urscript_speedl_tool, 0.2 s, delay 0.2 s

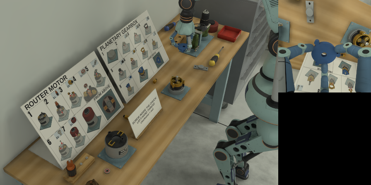R 221 925 1405, 1 100 0, -69 1 -73, 54, tips 0 -37 141, 30 17 137, -30 17 138. Base. Camera 1086, 0 66 75, 100 0 0

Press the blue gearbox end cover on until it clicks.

speedl(in_tool([0.117, 0.194, 0.012, 0.03, -0.03, 0.24]), a=5)
rq_move(185)
set_thumb([0.000, 0.000, 0.000])
set_index([0.000, 0.000, 0.000])
set_middle([0.000, 0.000, 0.000])
set_base([0.000, 0.000, 0.00])
